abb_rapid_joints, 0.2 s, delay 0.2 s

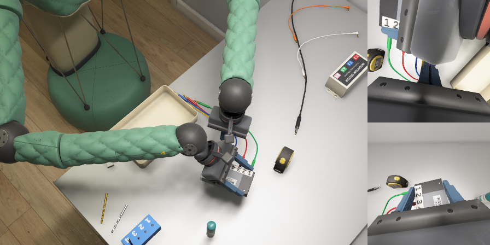R joints 72 45 -69 88 52 -52 -148, 1030 -265 109, 74 20 -64, 27 -96 1, 70. L joints 83 4 -77 65 81 -87 167, 920 -201 103, 6 -19 -98, -95 -31 0, 4. Torso joints 560. Camera 1190 -681 1289, -30 34 -89, 78 63 -3
T_ROB_R: MoveAbsJ [72.1,44.8,-69.2,88.5,51.9,-52.2,-148.2], vmax, fine, tool0;
T_ROB_R: g_MoveTo 69.7;
T_ROB_L: MoveAbsJ [83.2,4.4,-77.0,65.1,80.6,-86.8,167.1], vmax, fine, tool0;
T_ROB_L: g_MoveTo 3.8;
Set_torso [560.2];

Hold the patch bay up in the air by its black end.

T_ROB_R: MoveAbsJ [72.0,44.6,-69.1,89.0,51.1,-53.0,-146.3], vmax, fine, tool0;
T_ROB_R: g_MoveTo 59.5;
T_ROB_L: MoveAbsJ [82.9,5.1,-76.6,65.8,80.4,-86.3,167.1], vmax, fine, tool0;
T_ROB_L: g_MoveTo 0.4;
